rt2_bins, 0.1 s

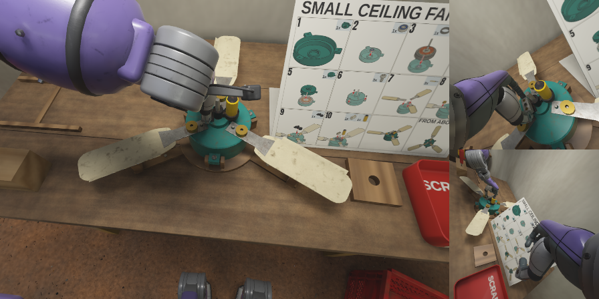R 364 -416 323, 0 -1 -100, 74 67 0, 16, tips 17 25 106, 17 69 108, 6 44 74, -10 40 66. L 445 73 112, 1 1 -100, -99 -14 -1, 20, tips 16 -24 124, 15 -72 126, 6 -45 62, -10 -43 56. Base. Head 6 61. Camera 159 6 469, 48 5 -88, 10 -100 0

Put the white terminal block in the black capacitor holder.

0 128 128 128 128 128 128 212 128 128 128 128 128 128 128 128 128 128 128 128 128 128 128 128 128 128 198 128 128 128 128 128 128 128 128 130 128 128 129 128 128 128 128 128
